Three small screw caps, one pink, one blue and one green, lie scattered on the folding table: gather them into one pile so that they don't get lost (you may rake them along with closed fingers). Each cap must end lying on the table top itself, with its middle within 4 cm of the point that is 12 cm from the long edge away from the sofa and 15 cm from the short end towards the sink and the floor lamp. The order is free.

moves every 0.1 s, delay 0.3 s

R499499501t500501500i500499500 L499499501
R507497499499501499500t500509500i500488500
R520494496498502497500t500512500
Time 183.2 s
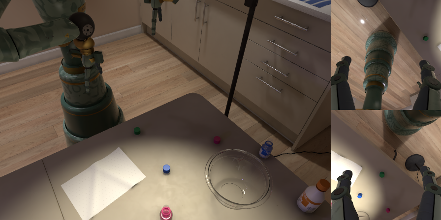C544 R446617399500600500519500598083t500451596i500549597e398565360 L493591436500600500481500402083t500550596i500451597e490558498

R535490492497504495500t500511499i500490499
R548488489496506493500t500508499i500490499
R555487487496507492500t500507500i500489500
R556487487496507491500t500506500i500488500
R556488487496507491500t500505500i500488500
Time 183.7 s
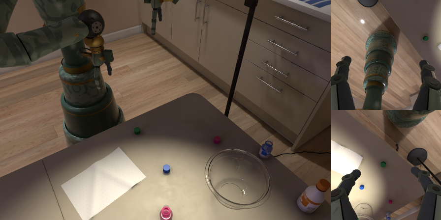C544 R461614396507600496525502597060t500464596i500535597e405574363 L493590436500600500481500402083t500550596i500451597e490558498

R556489486496507491500t500505500i500488500
R556490486496507490500t500507500i500488500
R556491487496507490500t500508500i500488500
R557492487496507490500t500511500i500495500
R557493486497507490500t500512500i500495500
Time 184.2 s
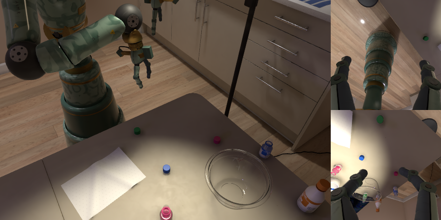C544 R492608388522597487538503592034t500473596i500518597e425581370 L493590436500600500481500402083t500550596i500451597e490558498

R556495486497506490500t500512500
R556496486497506490500t500506498i500486495
R557497487497507490500t500504500i500499500
R557498486498507490500t500508497i500489495
R549499488498505490500t500514494i500484490
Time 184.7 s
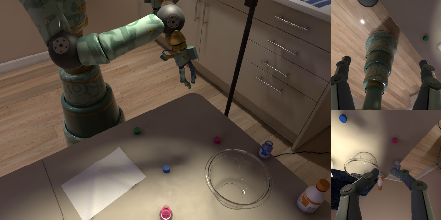C544 R524605379537590479550500587008t500489596i500508596e446578380 L493590436500600500481500402083t500550596i500451597e490558498

R536500491498504492500t500499501i500504502
R520500495499503495500i500508503
R506499498i500508503
hold
hold
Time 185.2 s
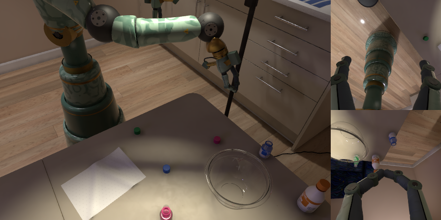C544 R548605374548583472557495582002t500492596i500505595e464567394 L493590436500600500481500402083t500550596i500451597e490558498

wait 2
L499500501
R498502501e503502504 L499503501e501502500
R498508501e503508504 L499508501e501506500
R498514502e503514503 L499513502e502511500
R498518502e502519502 L499518501e502516500
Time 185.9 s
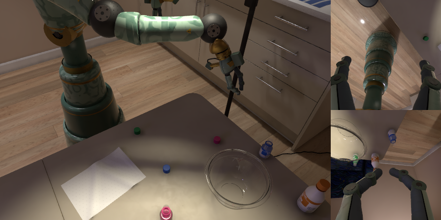C544 R548605373548583472557495582008t500490596i500509597e464567394 L493591436500600500481500402083t500550596i500451597e490558498

R498522501e502522502 L499523501e502519500
R498524501e503523502 L499525501e502521500
R498523501e502523502 L499524501e502521500
R497520501e502522501 L499521501e502520500
R497518501e502520500 L499518501e502519500
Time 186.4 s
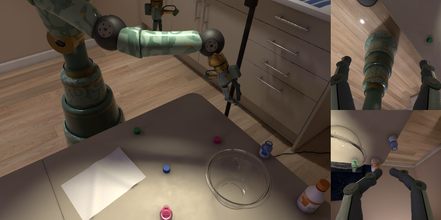C544 R548617373548583472557495582008t500490596i500509597e464579394 L493602436500600500481500402083t500550596i500451597e491567499

R498517501e502519500 L499517501e502518500
R498518502e503520500 L499518501e503519500
R498518502e503521500 L499519501e503519500
R498519501e503521500 L499519501e503520500
R498518501e503521500 L499518501e503520500
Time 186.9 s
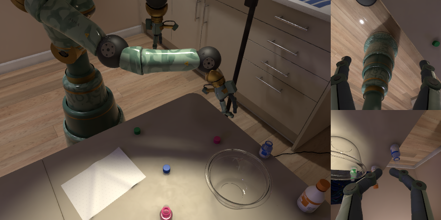C544 R548628373548583472557495582008t500490596i500509597e464591394 L493613436500600500481500402083t500550596i500451597e492577499

R498518501e503521500 L499519501e503520500
R498517501e503520500 L499518501e503519500
R498517501e503520500 L499518501e503519500
R498518501e503520500 L499519501e503519500
R498517501e503520500 L499518501e503519500
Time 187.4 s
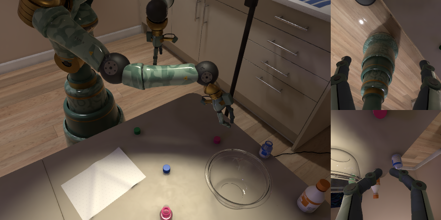C544 R548639374548583472557495582008t500490596i500509597e464604392 L493624436500600500481500402083t500550596i500451597e494588499

R498516501e503520499 L499516501e503518499
R498517501e503520499 L499517501e503519499
R499517501e503520500 L499518501e503519500
R499515501e503520500 L499517501e504518500
R498512501e503520498 L499514501e504517499
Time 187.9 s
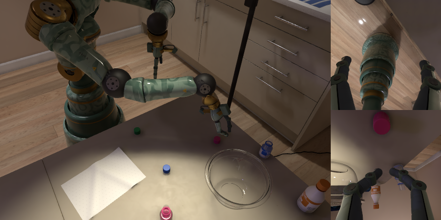C544 R548649373548583472557495582008t500490596i500509597e464616391 L493634436500600500481500402083t500550596i500451597e495598499

R498508501e502516498 L499508501e503512499
hold
hold
hold
hold
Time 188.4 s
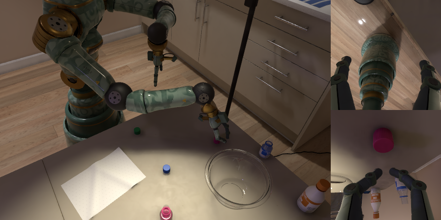C544 R548655373548583472557495582008t500490596i500509597e464625390 L493640436500600500481500402083t500550596i500451597e497605499

hold
R496510502502501503500
R494519505503501506500
R491516508
R488507511501500502500
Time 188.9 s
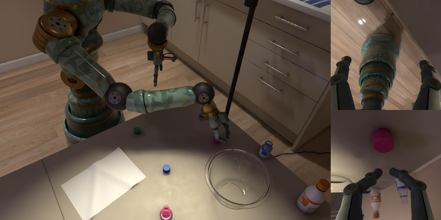C544 R548656374547584473558495582008t500490596i500509597e464625390 L493640436500600500481500402083t500550596i500451597e497605499

R482501516503501504500
R476499521506503508500
R471499526508504511500
R467499530508504513500
R465499532508504514500
